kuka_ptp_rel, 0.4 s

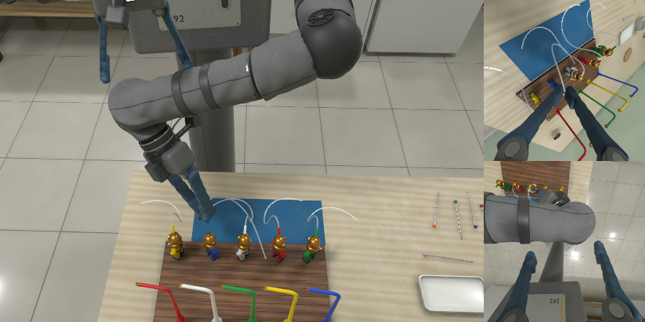R joints 114 34 -76 123 -102 126 -136, 327 -94 1182, 0 0 -100, 13 -99 0, 124. L joints 99 -3 -110 100 -144 120 17, 476 -17 934, 39 40 -83, 58 59 56, 3. Camera 898 18 1646, -60 5 -80, 10 100 0

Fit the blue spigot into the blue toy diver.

L: PTP_REL {A1 0.00, A2 -0.98, A3 -2.43, A4 -2.37, A5 1.77, A6 -3.70, A7 1.83}
L: GRIP(0.4)
